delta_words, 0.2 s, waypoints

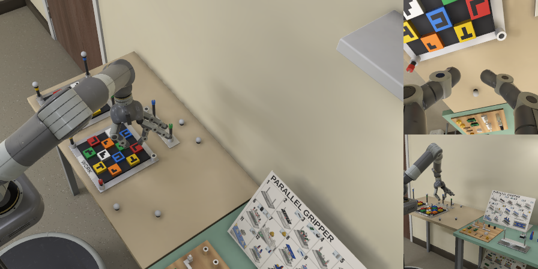R -178 1321 973, 12 96 -24, 96 -5 27, 28, tips 0 -27 176, 30 124 157, 0 24 179, -30 124 157. Base. Camera 1476, 4 79 61, 100 -5 0

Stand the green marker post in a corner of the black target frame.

R right 41 up 4 away 38 ccw 19 tipright 1 open 1t500500500i500500500m500500500r500499501 B500500500
